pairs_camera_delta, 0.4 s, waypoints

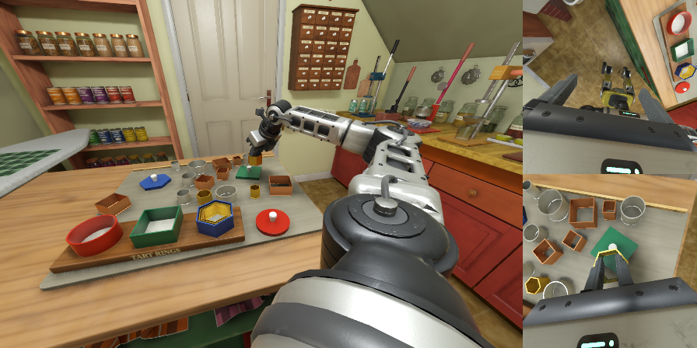R -27 -76 671, -38 49 78, 75 -33 57, 21. L -367 -27 -95, 0 87 50, 51 -43 75, 110. Base. Head -59 30. Camera 386, 0 -87 -49

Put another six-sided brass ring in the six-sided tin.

R: position x=-24 y=+33 z=-70 rotation rx=-0.7 ry=-16.5 rz=-9.5 grip=+2 | L: position x=+0 y=+0 z=+0 | base forward=+0 left=+0 turn_left=+0.0 | head pan=+0.1 tilt=+0.0
